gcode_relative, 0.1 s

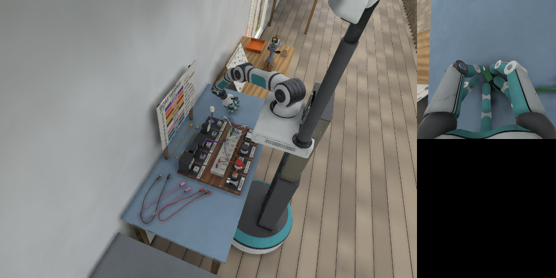R 409 -445 826, -56 -30 -77, 67 37 -64, 31, tips 0 -23 147, 22 -7 146, 14 19 147, -14 19 146, -22 -7 146. Base. Camera 84 1070 2196, 22 -62 -76, -93 -37 4

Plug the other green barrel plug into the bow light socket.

G91 G1 X0.4 Y-0.6 Z-2.0 A0.0 B0.0 C0.0 S16.3
M100 (thumb) 0.0 3.4 0.0
M100 (index) -4.1 1.0 0.0
M100 (middle) -2.1 -2.3 0.0
M100 (ring) 2.1 -2.1 0.0
M100 (little) 3.1 1.1 0.0
